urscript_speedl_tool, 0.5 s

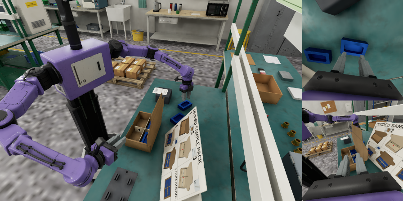R -136 564 425, 49 26 83, 86 0 -51, 22. L 257 730 921, 8 99 -10, 80 0 61, 39. Base. Camera 820, 0 63 77, 100 0 0

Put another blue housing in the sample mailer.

speedl(in_tool([0.000, 0.000, 0.000, 0.00, 0.00, 0.00]), a=5) # right
rq_move(196) # right
speedl(in_tool([0.010, 0.004, 0.079, 0.00, 0.00, 0.00]), a=5) # left
rq_move(148) # left
set_base([0.000, 0.000, 0.000])
